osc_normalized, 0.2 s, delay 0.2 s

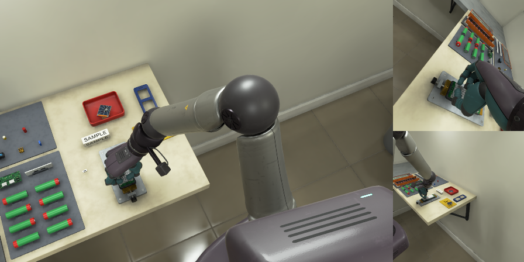R 441 174 35, 0 0 -100, 21 98 0, 1, tips 18 35 106, 18 59 108, 7 43 74, -10 40 66, -22 39 59. Base. Camera -17 304 1089, 39 -31 -87, -58 -81 3

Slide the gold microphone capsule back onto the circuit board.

[-0.015, -0.004, -0.057, 0.000, 0.000, 0.000, 0.97, 0.000, 0.000, 0.000, 0.000, 0.000, 0.000, 0.000, 0.000, 0.000, 0.000, 0.000, 0.000, 0.000, 0.000, 0.000, 0.000, 0.000, 0.000]
